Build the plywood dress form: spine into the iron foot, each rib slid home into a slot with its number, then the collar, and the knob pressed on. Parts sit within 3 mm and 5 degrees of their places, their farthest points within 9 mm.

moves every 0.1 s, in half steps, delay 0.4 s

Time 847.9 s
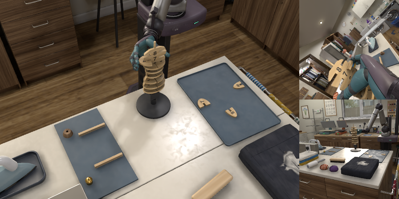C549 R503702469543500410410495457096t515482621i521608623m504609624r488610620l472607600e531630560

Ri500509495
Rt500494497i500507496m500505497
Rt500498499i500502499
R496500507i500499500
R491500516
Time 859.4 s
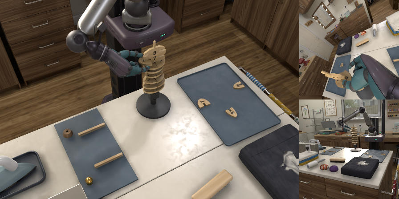C549 R495698460578537551543528414025t515519624i515574626m506544574r490540566l479539559e483635525

hold
hold
R499498501504500501500t500503500i500497500
R500498500510500504500t500508499i500492499m500500498r500500498l500501499
R499498501t500505500i500495500m499500500r500500499l501500500
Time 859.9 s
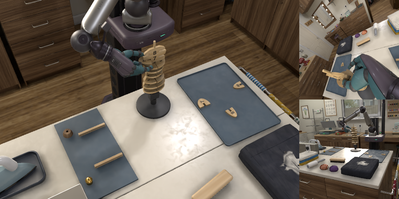C549 R497699462578537551543528414025t515519624i515574626m506544574r490540566l479539559e484634526

R500500503t500501500i500498500m500500501
Rt501508498i501492498m500500499r500500499l500500499
Rt502515496i502485496m500500497r500500497l500500497
Rt501518495i502482495
Rt502517495m500500497r500500497l501501497
Rt502518495i502485495m500500497r500500497
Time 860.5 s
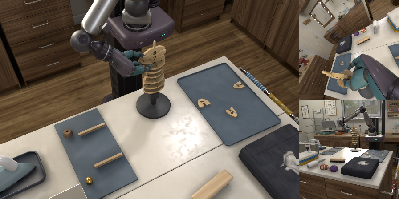C549 R497699462577536552542532415018t515523624i515570625m506543573r490540565l479539559e484634526

Rt502517496i501487496m500500497l501501498
Rt500497502i498507502m500500502r500500502l500500502
Rt500496501i498508502r500500503
Rt500496501i498508502
Ri500503500m500500502r500500502l500500502
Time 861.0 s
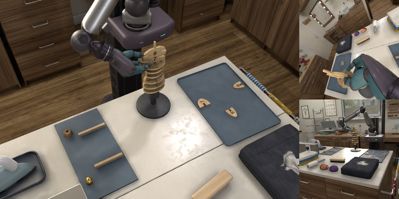C549 R497699462577536552542532415009t515529623i517562624m506543569r490540561l479540555e484634526

Ri500499500m500500502r500500502
Rt500501500m500500502r500500502l500500502
Rm500500502
Rl500499501
Rt500502500
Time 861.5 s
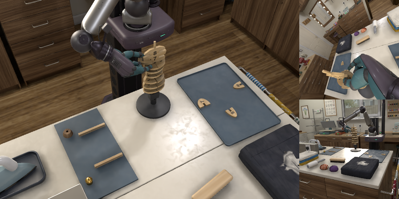C549 R497699462577536552542532415018t515524625i515570626m506543571r490540564l479540557e484634526

hold
Rt500496499i500505499
Rt500492499i500507500
R499498504
Ri500503500
hold
Rt500500501
hold
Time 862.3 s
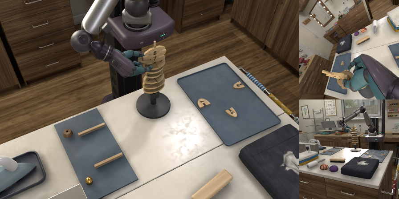C549 R497699462577536552542532415024t515520624i515574625m506543574r490540566l478539559e484634526

Rt500501500
hold
R499498501t500495500i500506500
R491496498t500482500i500518500
R480490490t500472499i500527499
R460482475t500477498i500522498
R443472465
R430470458499506499500
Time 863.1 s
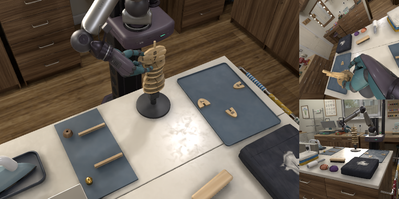C549 R497699462577536552542532415032t515515625i515580625m506543574r490540566l478539559e484634526

R424470459498514496500
R428476470495526490500
R434484481492540488500
R439494493489554485500
R444500503486564482500
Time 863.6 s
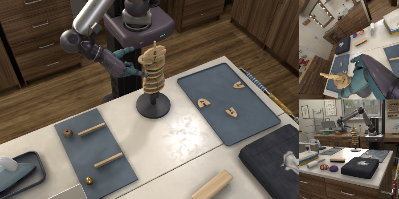C549 R489695456578536551541532415070t515488623i515604624m506543574r490540566l478539559e481637522

R445508510483570482500
R450512517481574483500
R453514520479576484500
R456516525478578486500
R458520526475576489500
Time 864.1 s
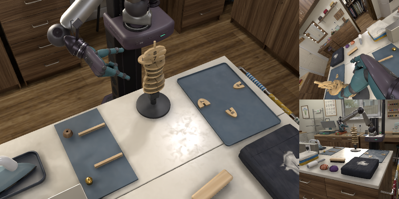C549 R477693452592531524517524404070t515488623i515604624m506543574r490540566l478539559e477636524

R461522529475576491500
R459524531476576494500
R459526531476576494500
R456528534476576497500
R454530534476574497500
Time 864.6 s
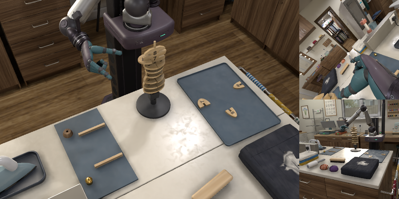C549 R469695453595522477474511404070t515488623i515604624m506543574r490540566l478539559e479629536

R455530532479566500500
R455528529482556500500
R462522525486544501500
R471516517490530502500
R482510511494518500500
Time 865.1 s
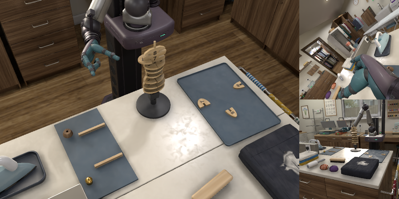C549 R459700457569509429429497430070t515488623i515604624m506543574r490540566l478539559e481626544

hold
hold
hold
hold
hold
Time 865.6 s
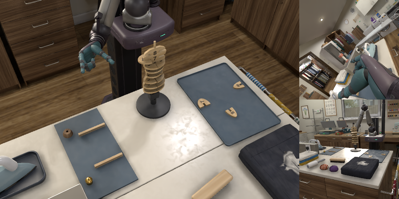C549 R453703460550504413414492450070t515488623i515604624m506543574r490540566l478539559e482628539

hold
R500498500
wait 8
B500503500
B500513500
B500527500
B500542500
B500553501
R503498503 B500560501
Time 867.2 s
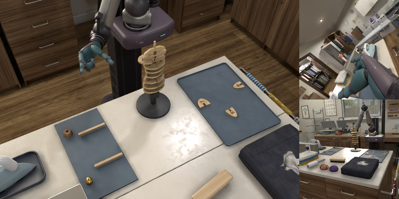C549 R452703460549503413413492451070t515488623i515604624m506543574r490540566l478539559e482628539

B500563501
B500561500
B500555500
B500545500
B500533501
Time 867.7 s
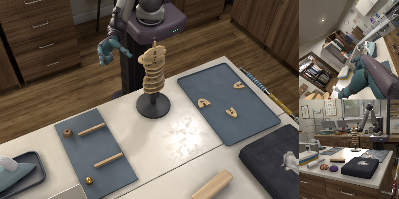C549 R472703471549503413413492450070t515488623i515604624m506543574r490540566l478539559e501628550

B500518500
hold
hold
hold
hold
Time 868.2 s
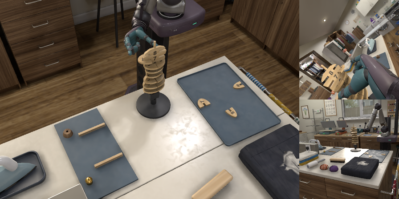C549 R495703485549503413413492451070t515488623i515604624m506543574r490540566l478539559e524628563

hold
hold
hold
hold
hold
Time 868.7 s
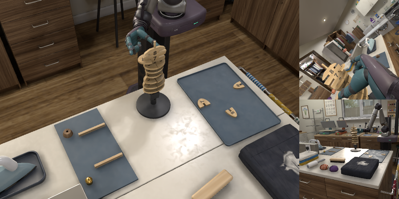C549 R495703485549503413413492451070t515488623i515604624m506543574r490540566l478539559e525628564

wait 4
R499498499500504497500
R501496496498508496500
R506492487500516494500
R515492481501520493500
R519492476503518494500
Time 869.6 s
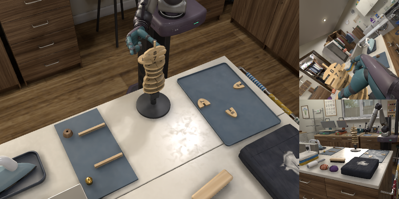C549 R496703485549503413413492451070t515488623i515604624m506543574r490540566l478539559e525628564

R519496476503514497500
R513498482
R508500488501504499500
R503500497
hold
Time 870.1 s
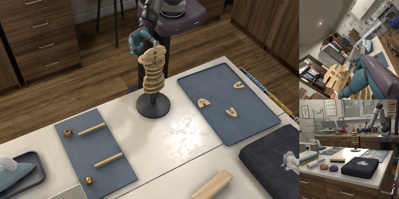C549 R497702482541502409409496459070t515488623i515604624m506543574r490540566l478539559e527627567

hold
hold
hold
hold
R497500500
hold
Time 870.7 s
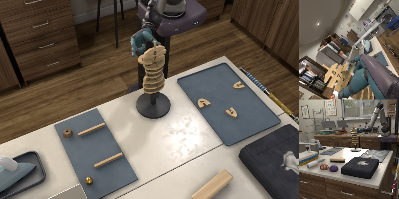C549 R498702480538502408408497462070t515488623i515604624m506543574r490540566l478539559e529627567

hold
hold
R499498501
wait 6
Rt501499500i501503499m500500501
Rt501493498i502510496m499504513r499500506l501500501
Rt500485492i504518490m498527534r498509529l501500515
Rt501481488i505521485m498565537r496544547l497521541
Rt499484488i504516488m499577518r496583532l490561539
Rt499490491i502510491m500554500r499572510l490583506
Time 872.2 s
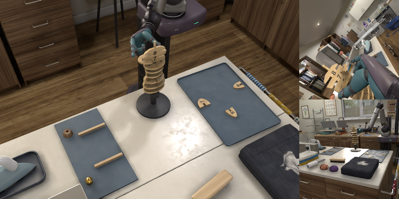C549 R498702480538502408408497462071t515488623i515604624m506543574r490540566l478539559e529627567

Rt500495494i501504495m500524494r501545490l492559485
Rm500510495r502516492l499526481
Rm500505497r501508495l501508491
R501500499t500508507i500489509m500489509r500490509l504489509
R502500491t500512510m500489510r500489509l503489511
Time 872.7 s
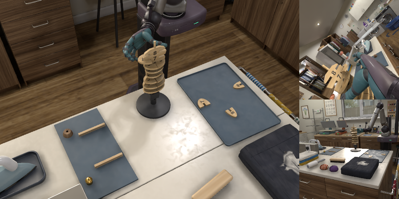C549 R498702480538502408408497462096t515465609i521628609m504621613r486614613l470598604e529627567

R509500481t500511509i500488509m500488509r500488509l502490509
R514500470t500509506i500490507l500496503
R516500461i500496503m500494503r500495503
R517500457t500504502i500496503m500495503r500496503
R518500459501500499500t500504502m500497502r500497502
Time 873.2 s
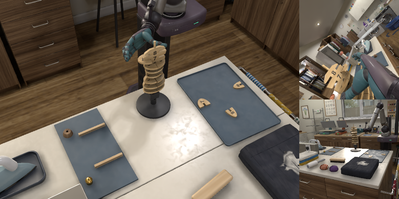C549 R498702480538502408408497462096t515467610i521624612m504623615r487624611l471616593e529627567

R515500465t500501501i500495502
R510500477t500508502i500491503m500495501
Rt499500500i500500499m500500501
R505500497499502501500t500504502i500499501m500497502r500495503l500496503
R507500504497502503500t500501502i500504499
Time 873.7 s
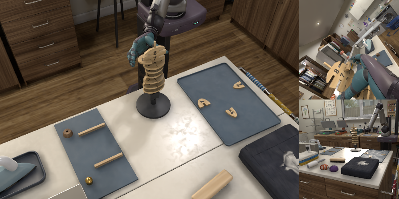C549 R501702472538502408408497462096t515481619i521612621m504612622r488613618l472609599e530628564

R507498507496502504500t500504502i500502499m500499500
R506498508t500510502i500496501m500497500r500496501l500497502
R505498507t500519503i500489503m500494501
Rt500524502i500486504m500493501
Rt501526502i500483504m500493501
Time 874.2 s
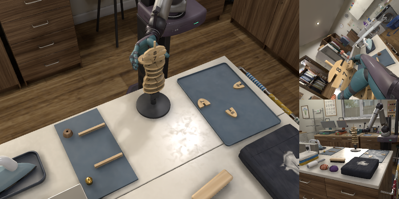C549 R503703469538502407407497462096t515485622i521609622m504608624r488609621l472606601e531628563

Rt500492499i500494503m500504500r500502499l500502499
Rt500492499i500490504m500503500r500499500l500499500
Rt500492498
R500500503i500494502
R499500504497500500500t500501500i500496501l501499501
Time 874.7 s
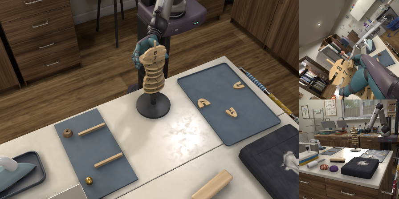C549 R504702470537502407407495463093t515497624i521608622m504601625r488605622l472603603e531629562

R497500506497498500500t500503501
R499500501499494499500t500504502i500496501
R499500499500492500500t500505502i500496501l500501500
Rt500506502i499495501
R500498500500496500500i499494502
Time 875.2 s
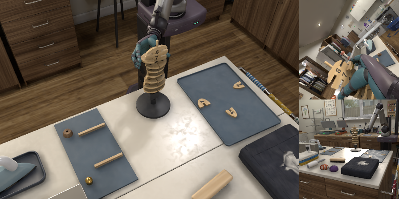C549 R503702471537502407407495463096t515485622i521602625m504604625r488604622l472602603e531629562

R500498500t500507502i499493502
Ri500496501m500498500r500498500l499500500
Rt500508503i500496501
R501500499500498500500t501509503
R503500500500494500500t501510503l500502499
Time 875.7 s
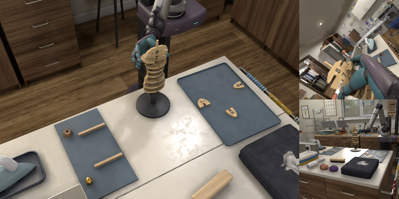C549 R503703471540501409409495460096t515486622i521602625m504604625r488604622l473601604e530629562

R504500498500492500500t500508502m500499500r500494500l500497501
Rt500516504i500489503m500496501
Rt500526504i500483503m500493500
Rt500504501i500495501m500499500r500503500l500503499
Rt500504501i500495501m500502500
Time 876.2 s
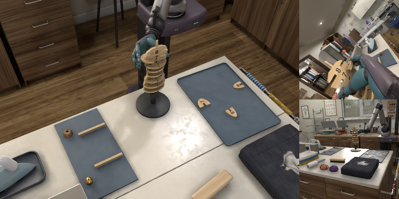C549 R503702471541501409409495459096t515489623i521603625m504602625r488602622l472600605e530629562

Ri500493501
Rt500506501
Rt500507501i500492502
Rt500508501i500492502
Rt500508501i500491502
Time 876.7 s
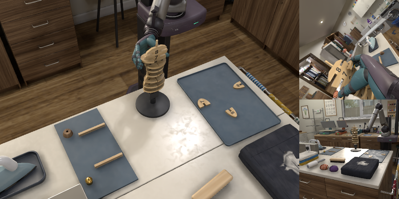C549 R504703471544501410410495456096t515490624i521604624m504599625r488600622l472600605e530629561

Rt500509502
Rt500509502i500491503
Rt500510503i500490503
Rt500511503i500489503
Rt500512503i500488503
